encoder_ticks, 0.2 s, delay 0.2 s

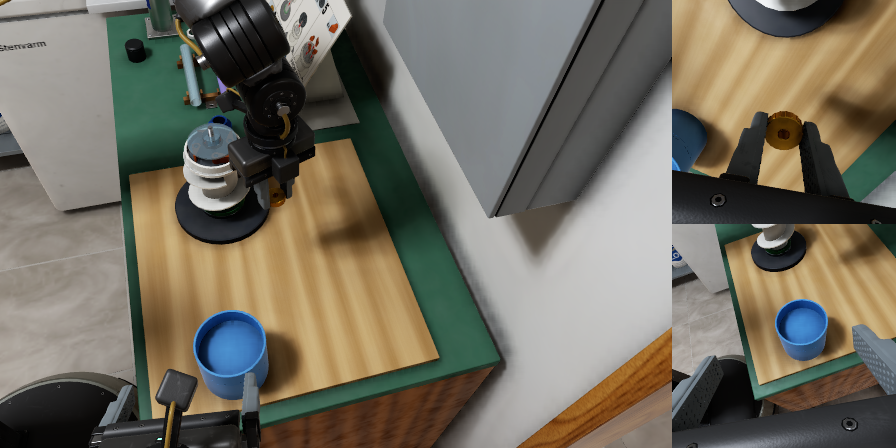R joints 82 51 -58 123 -64 21 -97, 453 -133 280, 2 76 -65, 100 0 3, 110. L joints 115 22 -117 95 -70 21 99, 556 194 179, 1 0 -100, 89 46 1, 28. Torso joints 717. Camera 541 -329 837, 12 57 -81, 99 -12 6
2981,2623,1392,3448,1314,2287,940,110,3352,2298,718,3133,1246,2282,3177,28,717

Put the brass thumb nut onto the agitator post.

2982,2622,1392,3448,1313,2287,942,110,3474,2422,691,3293,1227,2326,3544,0,716
